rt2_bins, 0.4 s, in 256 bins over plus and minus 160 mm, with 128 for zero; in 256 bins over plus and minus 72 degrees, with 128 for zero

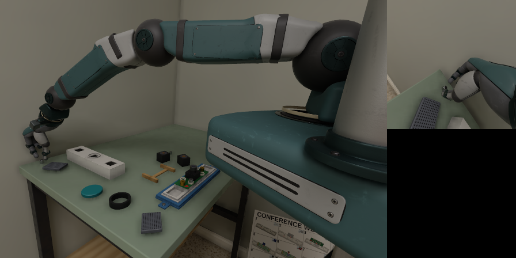R 682 462 832, 4 -5 -100, 76 65 0, 13, tips 15 27 124, 16 66 126, 7 44 74. Base. Camera -107 387 1133, 79 -55 -26, -55 -83 8

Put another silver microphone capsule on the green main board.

0 130 127 122 128 128 128 221 128 128 128 128 128 128 128 128 128 128 128 128
